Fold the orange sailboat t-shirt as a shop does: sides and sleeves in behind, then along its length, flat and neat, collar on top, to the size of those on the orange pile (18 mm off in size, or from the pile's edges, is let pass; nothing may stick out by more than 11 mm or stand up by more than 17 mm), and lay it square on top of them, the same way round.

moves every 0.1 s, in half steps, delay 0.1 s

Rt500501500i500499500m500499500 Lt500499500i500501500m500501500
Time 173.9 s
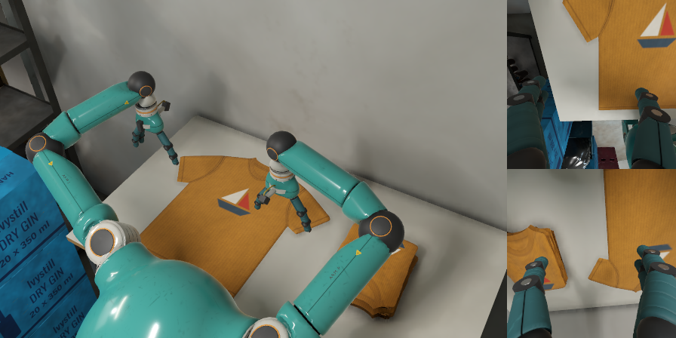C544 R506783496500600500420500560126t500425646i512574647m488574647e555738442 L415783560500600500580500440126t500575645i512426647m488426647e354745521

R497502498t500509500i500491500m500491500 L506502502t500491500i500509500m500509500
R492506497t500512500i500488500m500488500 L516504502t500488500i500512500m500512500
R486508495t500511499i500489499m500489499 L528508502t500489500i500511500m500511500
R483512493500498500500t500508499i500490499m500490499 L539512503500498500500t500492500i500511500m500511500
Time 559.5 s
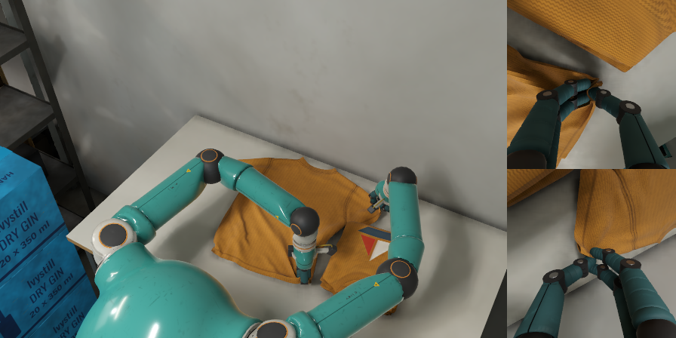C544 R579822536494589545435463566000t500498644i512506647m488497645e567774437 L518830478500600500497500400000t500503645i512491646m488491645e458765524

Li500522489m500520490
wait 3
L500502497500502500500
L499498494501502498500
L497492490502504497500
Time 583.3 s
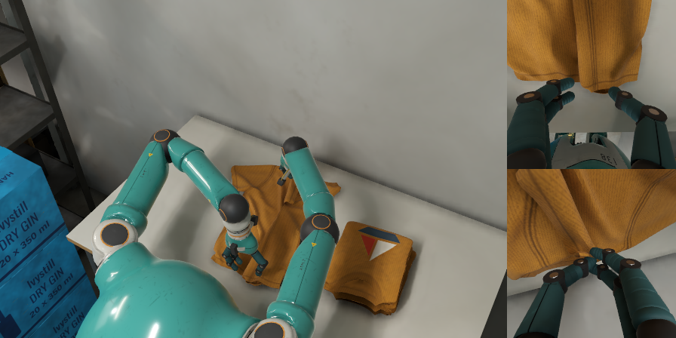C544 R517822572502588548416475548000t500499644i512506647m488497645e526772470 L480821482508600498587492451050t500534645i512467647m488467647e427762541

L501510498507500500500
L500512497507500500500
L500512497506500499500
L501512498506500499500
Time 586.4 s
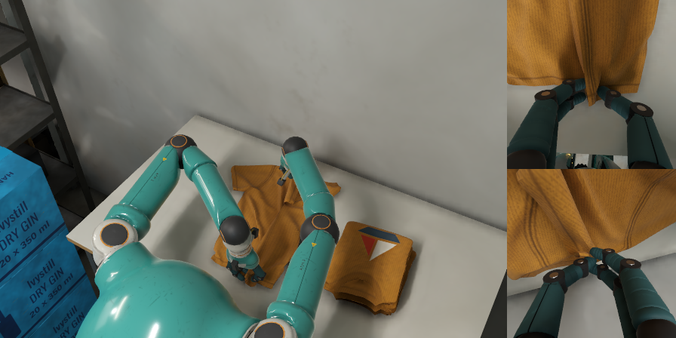C544 R517822572502588548416475548000t500499644i512506647m488497645e526772470 L480829481508599513587500450013t500516645i512488647m488485647e437764537

Lt500495500i500507499m500505500
Lt500495500i500507499m500506500
Lt500495500m500506500
Lt500499499i500507499m500506499
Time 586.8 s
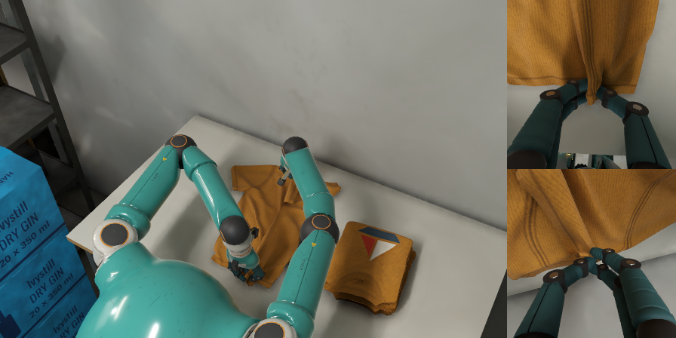C544 R517822572502588548416475548000t500499644i512506647m488497645e526772470 L480829481508599513587500450004t500513646i512493647m488491647e437764537

Lt500499499m500507499
Lm500507499
Lt500487495i500510495m500508496
Lt500476488i500518490m500516491
Lt500467481i500525485m500523486
hold
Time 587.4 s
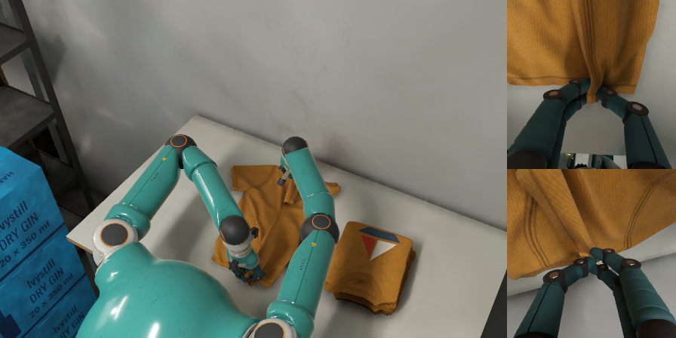C544 R517822572502588548416475548000t500499644i512506647m488497645e526772470 L480829481508599513587500450000t500512646i512495648m488496646e437764537

Lm500522487
hold
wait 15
R500496500 L500498500
R501492498498500499500 L500496500498500499500
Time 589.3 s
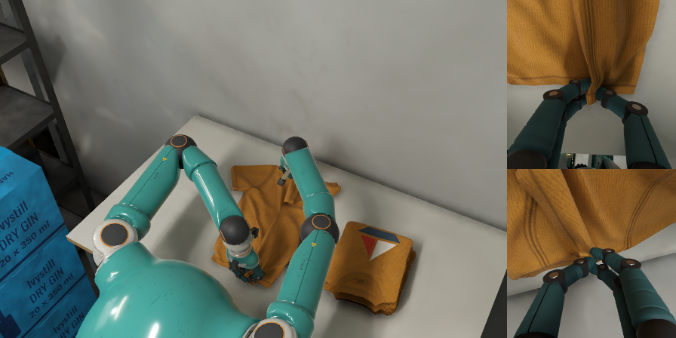C544 R517822572502588548416475548000t500499644i512506647m488497645e526772470 L480829481508599513587500450000t500512646i512495648m488497646e437764537

R501484496 L501490498497500498500
R499480494498500499500 L501486498496500499500e490486503
R503478492498500499500 L504480498496500499500
R506476492498500499500 L505478496496500499500
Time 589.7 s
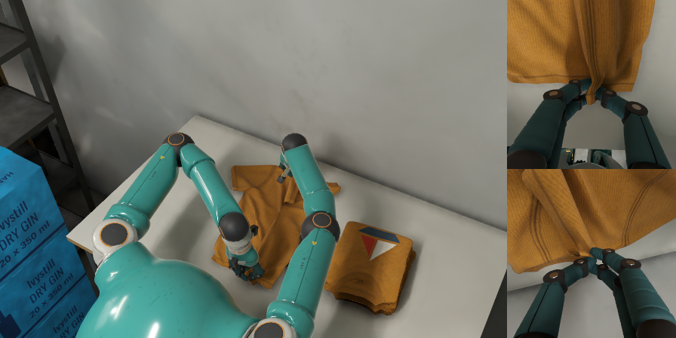C544 R517817570503588547416477548000t500499644i512506647m488497645e527769469 L481826480509599511587498451000t500511646i512495648m488497646e436761537

R508476489497500498500 L505478496494500498500
R507472490498498496500 L505478496494500498500
R509474491498498496500 L505478496494500498500
R513474489498500496500 L506476495494500498500
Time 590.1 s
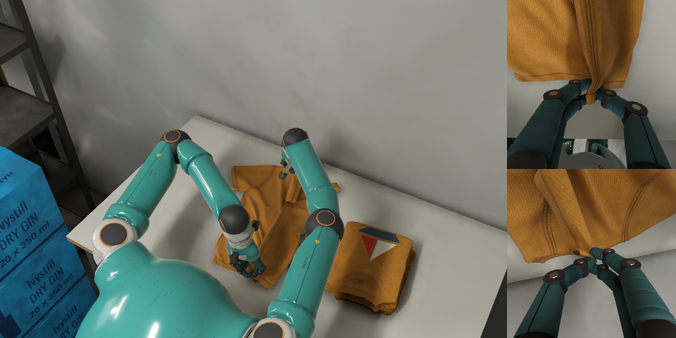C544 R519812569504589546415479548000t500499644i512506647m488497645e529766468 L482821479510599507587495451000t500511646i512495648m488497646e434760538

R514476488496500495500 L506474495495500497500
R515476486496500495500m500481488e510476497 L507474493497502498500
R516476484496500495500 L507476493497502498500
R520476482496500495500 L510476493494500498500
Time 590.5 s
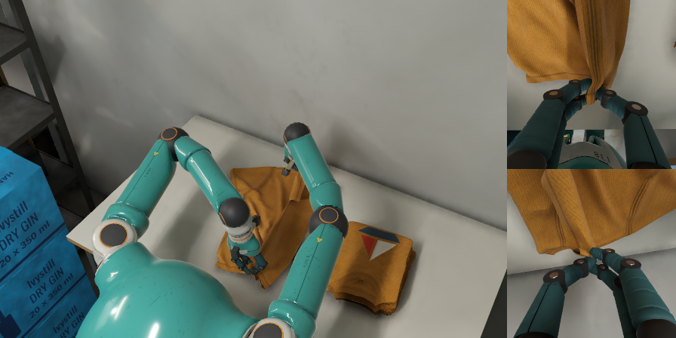C544 R522807565508590543414484549000t500499644i512506647m488497645e532761467 L483815478512599503586491450000t500511646i512495648m488497646e434758538

R522474483497500493500 L513474492495500497500
R522478483497500493500 L511474491495500497500e502484497
R522482483496500495500 L511476491e501482498
R520484485496500495500 L510480493497500498500
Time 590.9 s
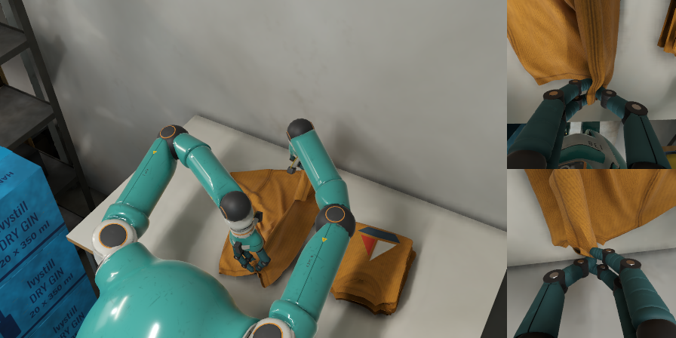C544 R526802562512590542414489549000t500499644i512506647m488497645e534759465 L486810476514599500586488451000t500511646i512495648m488497646e434756537

R515490489 L506486495
R510492493 L505490496497500500500
R505494496 L504494498498500499500
L501498498
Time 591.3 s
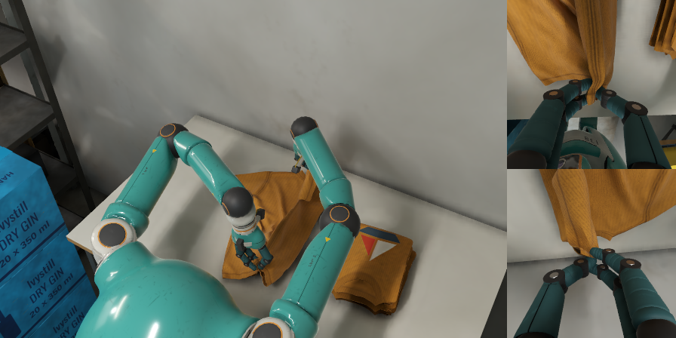C544 R529800560513590541413491549000t500499644i512506647m488497645e537756464 L487807475514599498586487451000t500511646i512495648m488497646e434754537

R500500500
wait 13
Lt500474485i500521488m500516490
Lt500487493i500507494m500504496
Lt500500499i500494498m500492500
Lt500504500i500492499m500490501
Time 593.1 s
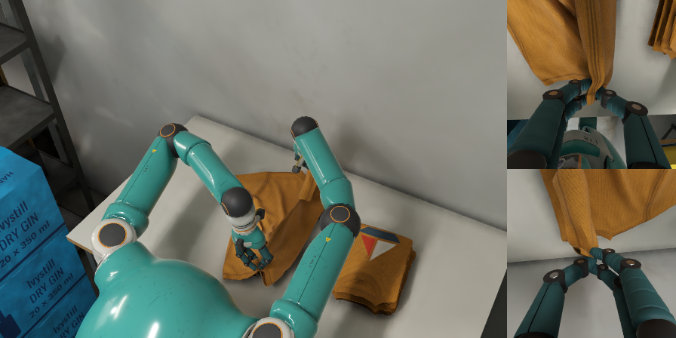C544 R529800560513590541413491549000t500499644i512506647m488497645e537756463 L487807475515599498586486451000t500511645i512494647m488495645e434754537

Lt500506501i500492500m500490502
hold
Lt500501500i500498500m500498500
hold
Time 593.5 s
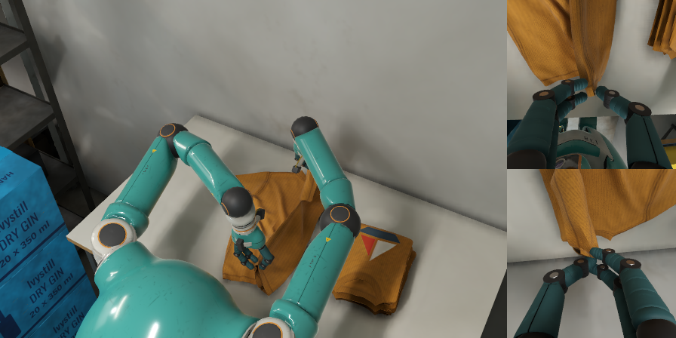C544 R529800560513590541413491549000t500499644i512506647m488497645e537756463 L487807475515599498586486451013t500516646i512486646m488486647e434754537

hold
hold
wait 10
R504496498 L494498508t500505500i500496500m500495500
R508494496498500499500 L488496516502500501500t500513500i500487500m500487500
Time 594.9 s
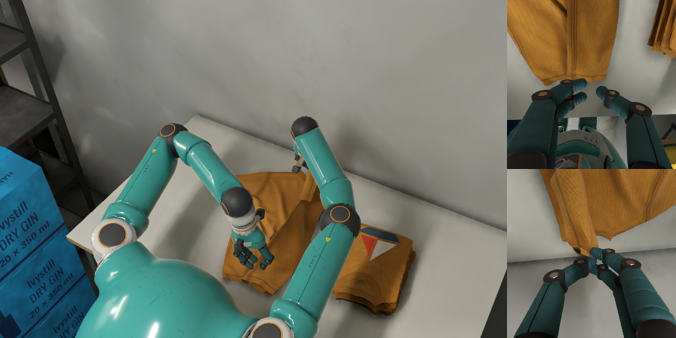C544 R529800560513590541413491549000t500499644i512506647m488497645e537756463 L487807475515599498586486451013t500515645i512485646m488486646e434754537

R513490492 L483494524t500519500i500481500m500481500
R517490490498500499500 L478494531503498502500
R523488489 L474492540i500491500
R524488487497500500500 L471490548503498502500
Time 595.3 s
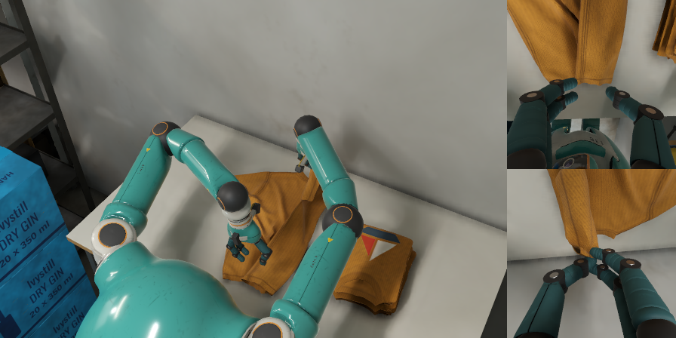C544 R533798558514591540413492549000t500499644i512506647m488497645e539755462 L483806481514599500587488452048t500533645i512468646m488468646e426753540

R530488485496500499500 L467490560505498503500
R534490483496500499500 L464492568507498505500
R535492481496500499500 L463494569505498503500
R535494481496500499500 L465494571505498503500
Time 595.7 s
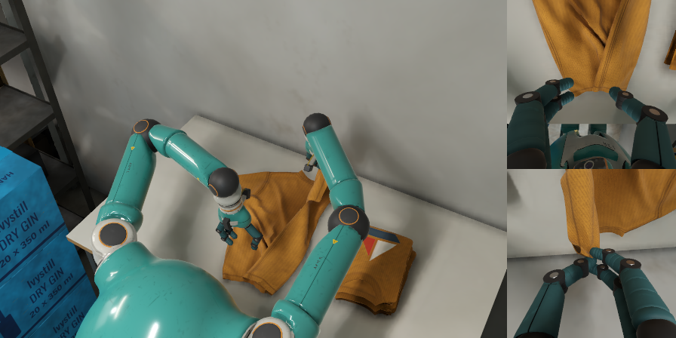C544 R538795555514592538413493549000t500499644i512506647m488497645e542754460 L477804493512599503587491452052t500535645i512466646m488466646e415753542

R535496481496500499500 L468496573507496505500
R535500481496500499500 L470498574507496505500e438498498
R535504481496500499500 L472500578508494503500e435494495
R538506481494500498500 L471502582507492500500
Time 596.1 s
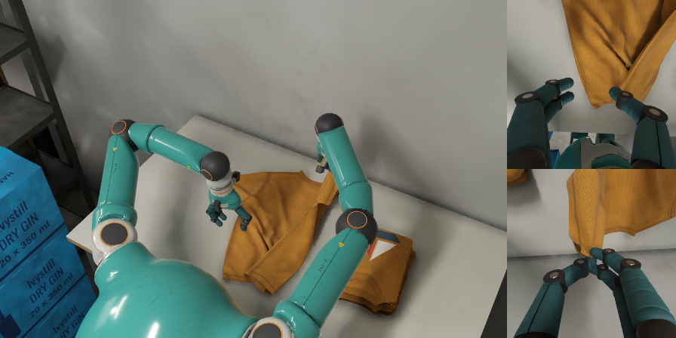C544 R547795550514593534413495549000t500499644i512506647m488497645e547755457 L469803510509599507589495455052t500535645i512466646m488466646e396753542

R538510481494500498500 L474502589507492500500
R539518479496500499500 L474506592509490501500
R541522480496500499500 L478506590509490501500
R540524482494500501500 L480506587509492501500
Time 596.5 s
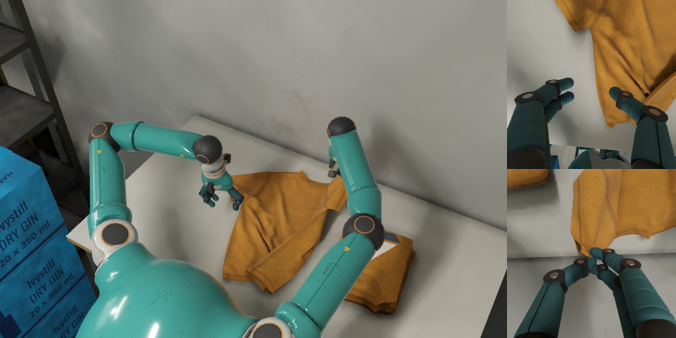C544 R554797546515594531413498549000t500499644i512506647m488497645e550756454 L464804527508599512591497460052t500535645i512466646m488466646e387754541

R537524482493500500500e510506493 L487508581507492500500
R533524484494500498500e511506488 L492508573507492500500
R530524485496500499500e514508488 L498508565507492500500e497502500
R532528483 L501510557504490501500
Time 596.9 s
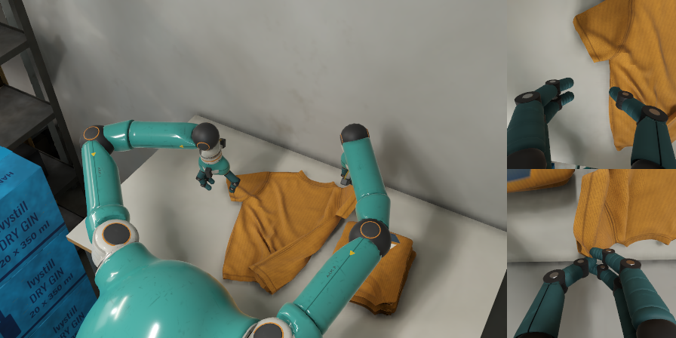C544 R563803541516595527413500549000t500499644i512506647m488497645e554758452 L461806547507598518594500466052t500535645i512466646m488466646e382756540

R529530486497500500500 L503512554502490501500
R528534485496500502500 L503516551500492500500
R526534487 L505516548501492498500
R525536488499500502500 L508518545501492498500
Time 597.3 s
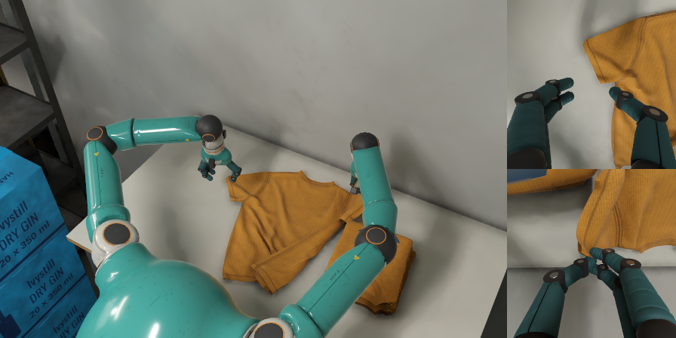C544 R569809538515596525413501549000t500499644i512505647m488497645e556761450 L461808558505598519596500472052t500535645i512466646m488466646e383757540

R523536489499500502500 L509518539500492500500
R520532489497500500500 L509518533500494500500
R513528492497500500500 L508516523502496501500
R511524495 L507512517502496501500
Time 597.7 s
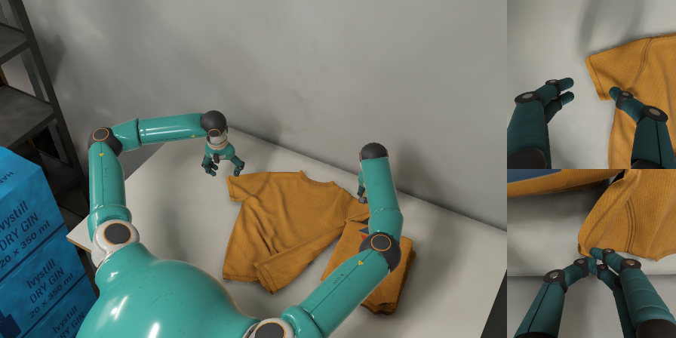C544 R574816536514596523413501549000t500499644i512505647m488497645e558765448 L463812566505598519597500477052t500535645i512466646m488466646e386759541

R508518496499500502500 L507510515500496500500
R505514496 L506508509
R501508498 L504504505501498498500
hold
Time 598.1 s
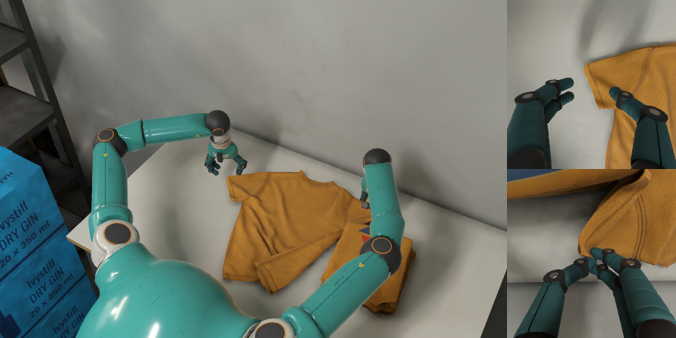C544 R576821535513597522413500549000t500499644i512505647m488497645e558767448 L464814569504598520598500479052t500535645i512466646m488466646e389761542

hold
hold
R503504500t500525482i500475486 L500504500499498502500t500496500i500504500m500504500
R504506498t500514490i500486492m500493494 L502508501497494500500t500495500i500505500m500505500
